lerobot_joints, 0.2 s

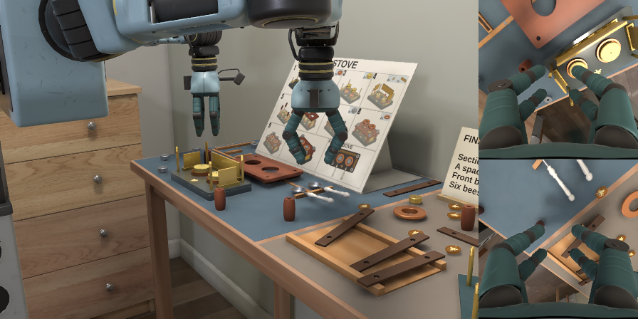R joints 107 63 -113 115 -87 80 -87, 433 -259 944, 0 0 -100, 73 -68 0, 33, tips 19 -25 131, 19 25 131, -19 24 131, -19 -24 131. L joints 82 39 -87 115 -97 91 -46, 402 93 936, 0 -1 -100, -54 -84 0, 32, tips 19 24 131, 19 -24 131, -19 -24 131, -19 24 131. Torso joints 697. Base. Camera -125 -928 1179, 49 83 -27, 85 -52 -3
{"right_j1.pos": 106.6, "right_j2.pos": 63.3, "right_j3.pos": -112.7, "right_j4.pos": 114.7, "right_j5.pos": -86.6, "right_j6.pos": 79.7, "right_j7.pos": -87.4, "right_grip.pos": 29, "right_thumb_x.pos": 18.8, "right_thumb_y.pos": -24.6, "right_thumb_z.pos": 131.2, "right_index_x.pos": 18.6, "right_index_y.pos": 24.6, "right_index_z.pos": 131.3, "right_middle_x.pos": -18.6, "right_middle_y.pos": 24.4, "right_middle_z.pos": 130.9, "right_ring_x.pos": -18.6, "right_ring_y.pos": -24.3, "right_ring_z.pos": 131.1, "left_j1.pos": 82.1, "left_j2.pos": 38.6, "left_j3.pos": -86.8, "left_j4.pos": 115.4, "left_j5.pos": -96.7, "left_j6.pos": 90.5, "left_j7.pos": -45.9, "left_grip.pos": 29, "left_thumb_x.pos": 18.8, "left_thumb_y.pos": 24.3, "left_thumb_z.pos": 130.9, "left_index_x.pos": 18.6, "left_index_y.pos": -24.0, "left_index_z.pos": 131.4, "left_middle_x.pos": -18.6, "left_middle_y.pos": -24.0, "left_middle_z.pos": 131.3, "left_ring_x.pos": -18.6, "left_ring_y.pos": 23.7, "left_ring_z.pos": 131.1, "t1.pos": 697.5, "forward.pos": 0.0, "left.pos": 0.0, "turn_left.pos": 0.0}

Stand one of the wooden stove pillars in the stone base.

{"right_j1.pos": 106.6, "right_j2.pos": 63.2, "right_j3.pos": -112.7, "right_j4.pos": 114.7, "right_j5.pos": -86.6, "right_j6.pos": 79.7, "right_j7.pos": -87.4, "right_grip.pos": 30, "right_thumb_x.pos": 18.8, "right_thumb_y.pos": -25.0, "right_thumb_z.pos": 131.2, "right_index_x.pos": 18.6, "right_index_y.pos": 25.5, "right_index_z.pos": 131.3, "right_middle_x.pos": -18.6, "right_middle_y.pos": 24.6, "right_middle_z.pos": 131.2, "right_ring_x.pos": -18.6, "right_ring_y.pos": -24.0, "right_ring_z.pos": 131.0, "left_j1.pos": 81.4, "left_j2.pos": 49.2, "left_j3.pos": -87.2, "left_j4.pos": 116.2, "left_j5.pos": -96.6, "left_j6.pos": 88.9, "left_j7.pos": -69.5, "left_grip.pos": 29, "left_thumb_x.pos": 18.8, "left_thumb_y.pos": 24.3, "left_thumb_z.pos": 130.9, "left_index_x.pos": 18.6, "left_index_y.pos": -24.2, "left_index_z.pos": 131.3, "left_middle_x.pos": -18.6, "left_middle_y.pos": -24.2, "left_middle_z.pos": 131.2, "left_ring_x.pos": -18.6, "left_ring_y.pos": 23.8, "left_ring_z.pos": 131.1, "t1.pos": 697.4, "forward.pos": 0.1, "left.pos": 0.0, "turn_left.pos": 0.0}
